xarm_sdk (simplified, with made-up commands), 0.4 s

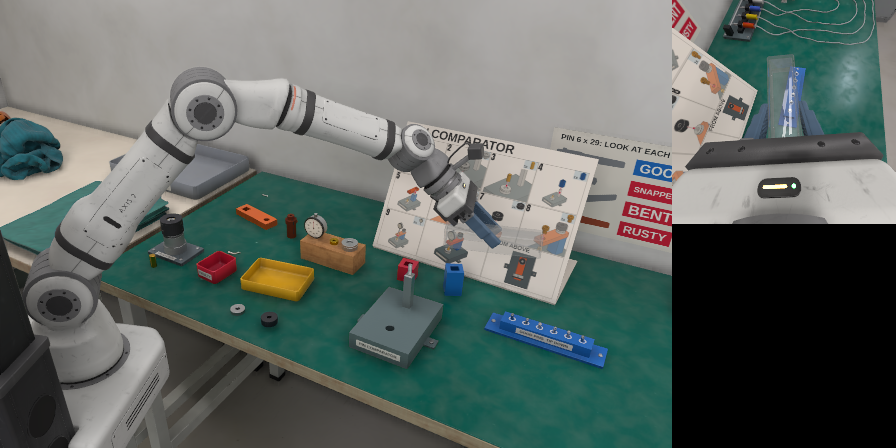R 306 -726 198, -10 -73 -67, -99 10 3, 41. Camera -673 -610 746, 86 16 -49, 18 -98 0
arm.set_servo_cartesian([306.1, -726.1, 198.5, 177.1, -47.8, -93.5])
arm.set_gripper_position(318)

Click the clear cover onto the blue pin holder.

arm.set_servo_cartesian([272.7, -812.2, 151.0, 179.8, -48.3, -105.9])
arm.set_gripper_position(241)
